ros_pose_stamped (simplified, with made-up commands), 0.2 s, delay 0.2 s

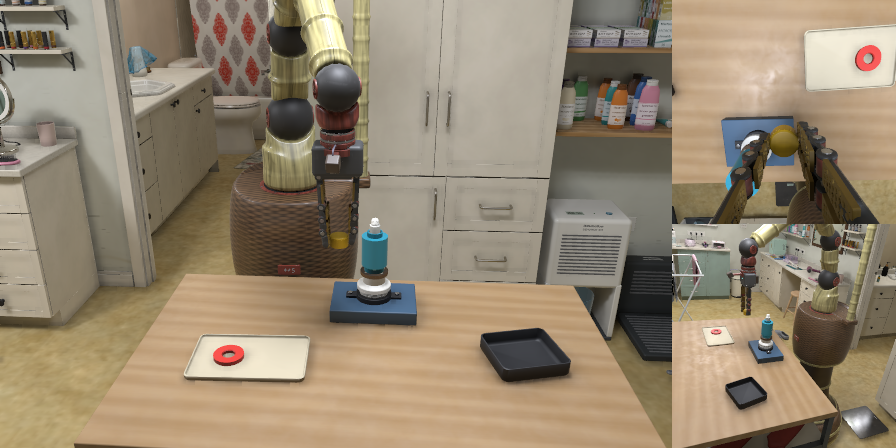R 584 143 1074, -1 1 -100, -4 -100 -1, 34. Base. Camera 1662 164 1545, -92 -2 -39, -2 100 -1
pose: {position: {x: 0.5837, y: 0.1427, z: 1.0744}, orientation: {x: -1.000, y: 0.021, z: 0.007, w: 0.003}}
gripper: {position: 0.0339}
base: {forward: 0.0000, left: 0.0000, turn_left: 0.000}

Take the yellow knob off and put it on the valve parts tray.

pose: {position: {x: 0.6495, y: 0.0809, z: 1.0252}, orientation: {x: -0.999, y: 0.053, z: 0.004, w: 0.000}}
gripper: {position: 0.0239}
base: {forward: -0.0001, left: -0.0001, turn_left: 0.000}
